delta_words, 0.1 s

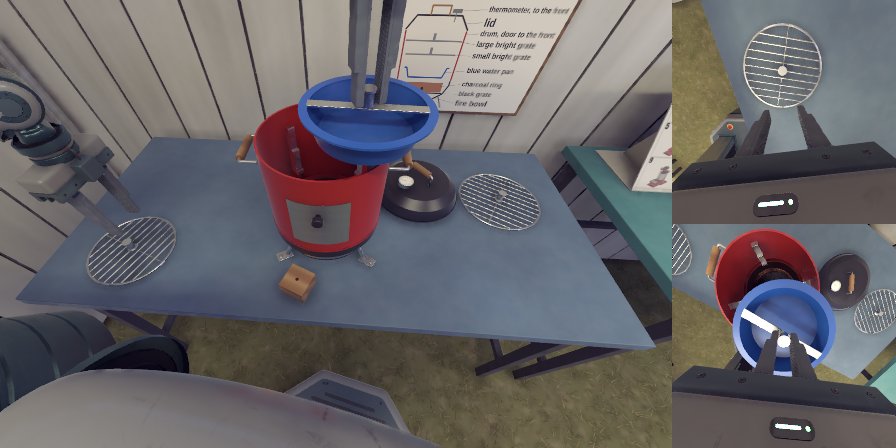R 44 170 355, 0 100 -1, 96 0 29, 21. L -455 437 356, 1 100 0, 12 0 99, 50. Camera 580, 0 79 62, 100 0 0

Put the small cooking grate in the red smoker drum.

R left 48 down 17 away 35 ccw 1 close 21 L left 51 down 40 away 11 tipaway 0
